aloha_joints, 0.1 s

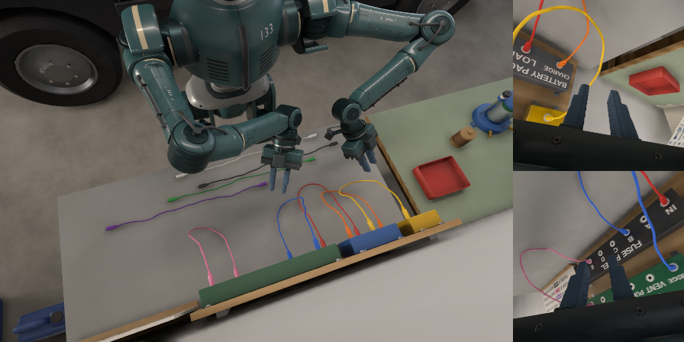R joints 95 -6 -113 106 -123 101 -24, 408 27 985, 66 -28 -69, 56 80 21, 25. L joints 98 66 -124 135 -149 86 -66, 418 328 984, 58 39 -71, -54 84 3, 26. Torso joints 459. Base. Camera 639 -160 1760, -36 17 -92, 31 95 5
[1.714, 1.148, -2.159, 2.364, -2.609, 1.502, -1.160, 0.24, 1.651, -0.111, -1.972, 1.856, -2.155, 1.756, -0.421, 0.23, 0.459, 0.000, 0.000, 0.000]

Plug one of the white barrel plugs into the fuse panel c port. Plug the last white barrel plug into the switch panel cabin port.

[1.603, 1.048, -2.161, 2.400, -2.599, 1.695, -0.895, 0.24, 1.672, -0.131, -2.056, 1.923, -1.997, 1.795, -0.190, 0.23, 0.463, 0.000, 0.000, 0.000]
